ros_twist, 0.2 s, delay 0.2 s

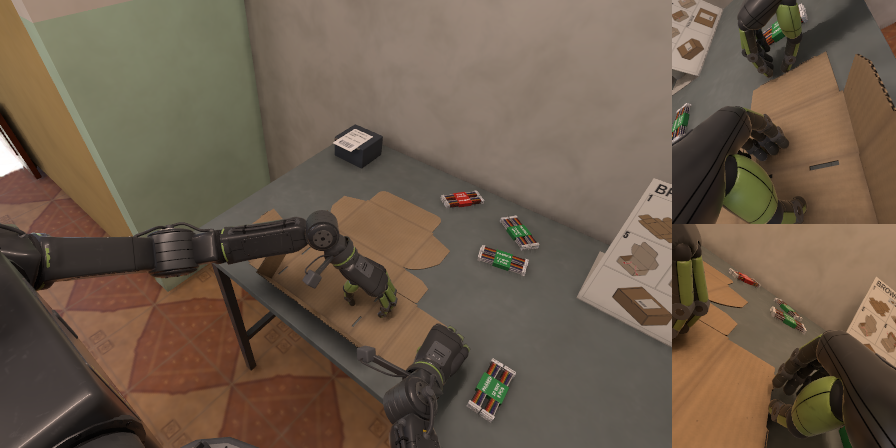R 556 -260 20, 46 11 -88, 89 1 46, 12, tips 14 35 124, 21 61 126, 4 61 125, -12 62 122, -28 64 109. L 543 -92 17, 2 0 -100, -34 94 -1, 55, tips 14 -13 123, 20 -83 125, 4 -83 125, -13 -83 122, -28 -85 110. Base. Camera 118 -364 759, 55 47 -70, 65 -76 0

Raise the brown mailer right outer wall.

right_twist: {linear: {x: 0.003, y: 0.029, z: 0.001}, angular: {x: 0.00, y: 0.00, z: 0.00}}
right_gripper: {position: 0.019}
right_thumb: {thumb_x: 0.006, thumb_y: -0.007, thumb_z: 0.000}
right_index: {index_x: 0.000, index_y: 0.000, index_z: 0.000}
right_middle: {middle_x: 0.000, middle_y: 0.000, middle_z: 0.000}
right_ring: {ring_x: 0.000, ring_y: 0.000, ring_z: 0.000}
right_little: {little_x: 0.000, little_y: 0.000, little_z: 0.000}
left_twist: {linear: {x: 0.000, y: 0.000, z: 0.000}, angular: {x: 0.00, y: 0.00, z: 0.00}}
left_gripper: {position: 0.057}
left_thumb: {thumb_x: 0.003, thumb_y: 0.006, thumb_z: 0.003}
left_index: {index_x: 0.004, index_y: 0.002, index_z: 0.005}
left_middle: {middle_x: 0.000, middle_y: 0.000, middle_z: 0.000}
left_ring: {ring_x: 0.000, ring_y: 0.000, ring_z: 0.000}
left_little: {little_x: 0.000, little_y: 0.000, little_z: 0.000}
cmd_vel: {linear: {x: 0.000, y: 0.000}, angular: {z: 0.00}}
